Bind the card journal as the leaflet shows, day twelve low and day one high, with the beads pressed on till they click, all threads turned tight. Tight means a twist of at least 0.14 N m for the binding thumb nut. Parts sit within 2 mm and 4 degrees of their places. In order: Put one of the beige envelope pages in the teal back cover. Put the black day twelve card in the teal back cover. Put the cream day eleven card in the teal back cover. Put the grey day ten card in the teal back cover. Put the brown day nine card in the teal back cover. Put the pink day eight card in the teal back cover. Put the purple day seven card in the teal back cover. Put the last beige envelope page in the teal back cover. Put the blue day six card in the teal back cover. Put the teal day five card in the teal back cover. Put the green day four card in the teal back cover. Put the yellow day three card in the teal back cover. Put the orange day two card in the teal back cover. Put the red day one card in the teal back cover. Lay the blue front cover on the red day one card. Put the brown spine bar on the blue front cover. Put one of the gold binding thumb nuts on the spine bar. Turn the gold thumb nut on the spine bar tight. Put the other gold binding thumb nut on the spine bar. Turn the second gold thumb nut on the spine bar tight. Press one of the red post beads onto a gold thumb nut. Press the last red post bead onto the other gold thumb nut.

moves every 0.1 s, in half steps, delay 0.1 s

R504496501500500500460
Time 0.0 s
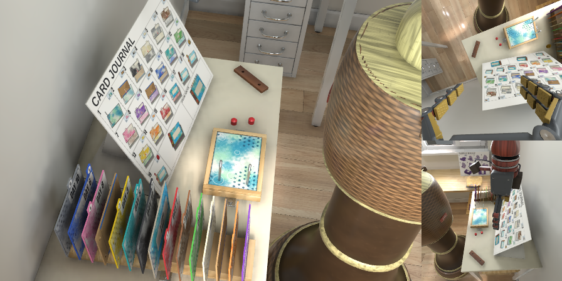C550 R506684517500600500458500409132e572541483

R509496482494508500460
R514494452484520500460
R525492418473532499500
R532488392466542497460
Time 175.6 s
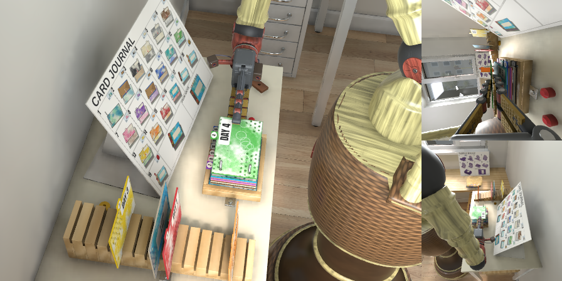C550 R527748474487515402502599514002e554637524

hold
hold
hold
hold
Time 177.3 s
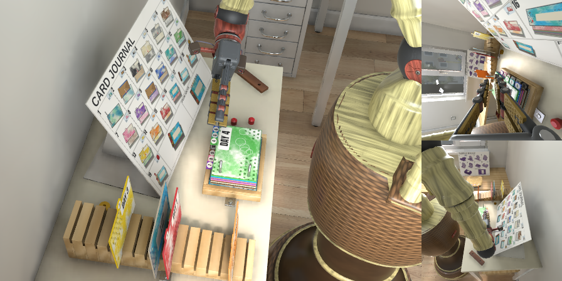C550 R513738465490536407475590537013e553615503

R427454423547468549500
R425458423548464547500
R425460421548460545500
R425462421547454543500
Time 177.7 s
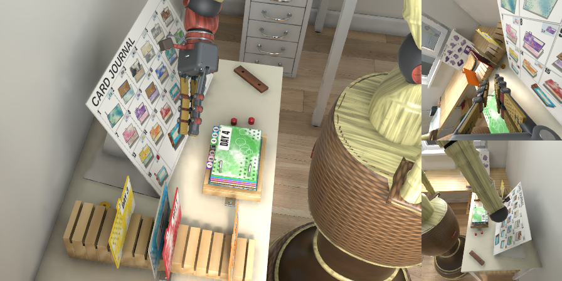C550 R497730449495563422438559552013e558600479

R423464420546452539500
R423466420543448534500
R426468419542448529500
R432474427537450524500
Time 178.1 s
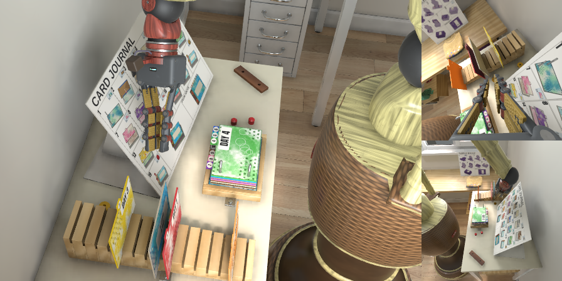C550 R481723431500584446410524537013e558595461

R444480436530456520500
R465492458519470513500
R484502475511484507500
R498504493
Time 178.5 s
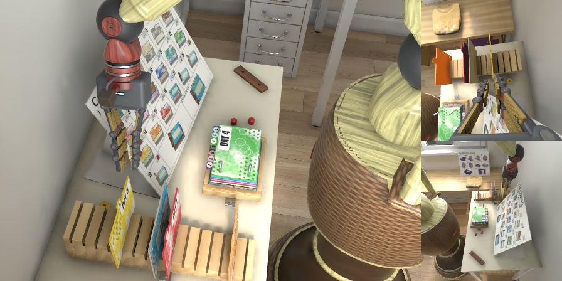C550 R470721420503593464401508514013e554597452

R500498498
hold
hold
hold
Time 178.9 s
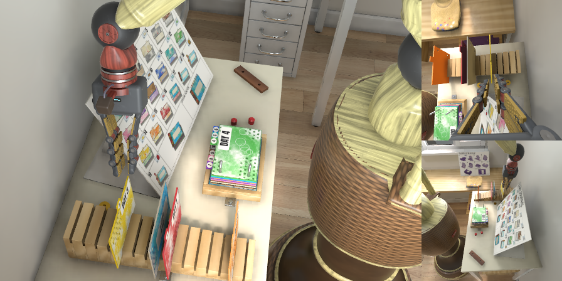C550 R470722419503594465401508513013e554597452

hold
R503496503
R505496505
hold
hold
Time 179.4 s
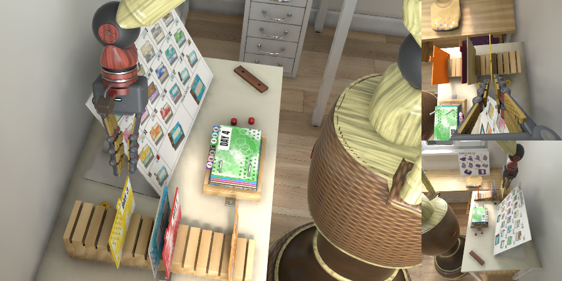C550 R470722419503594465401508513013e554597452

hold
R503512495
R505528489
R506540485
R504538485
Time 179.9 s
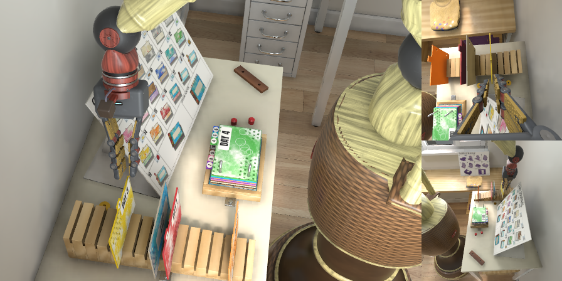C550 R470726418503594465401508513013e552599451

R505528489
R504514493
hold
R504498501
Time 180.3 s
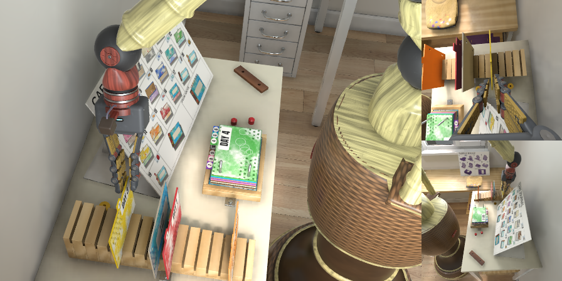C550 R470732415503594465401508513013e550601450

R504496501500500500487
hold
hold
hold
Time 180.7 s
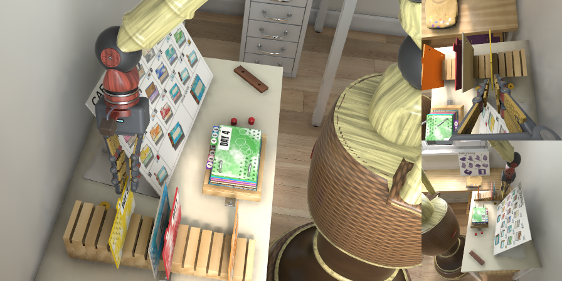C550 R470732415503594465401508513012e550601450

hold
hold
hold
hold
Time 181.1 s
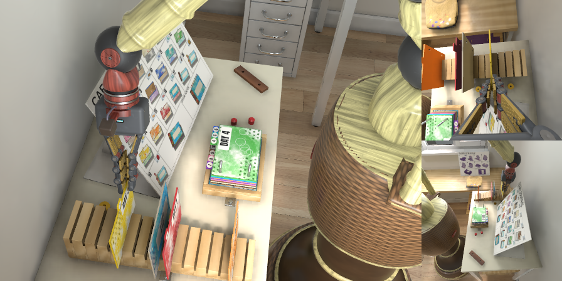C550 R470732415503594465401508513002e550601450

hold
hold
R504476507
R506452516
R516426527500500502500
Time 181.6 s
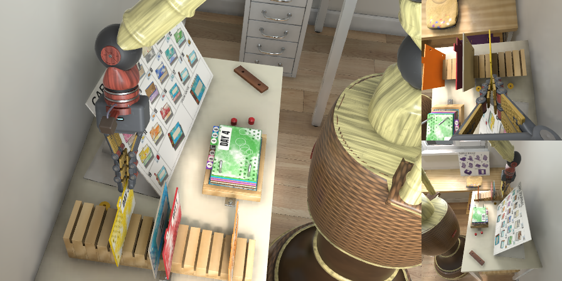C550 R471728417503594465401508513002e552599451

R527414538
R545412551501500502500
R559418560501500502500
R571430570501500502500
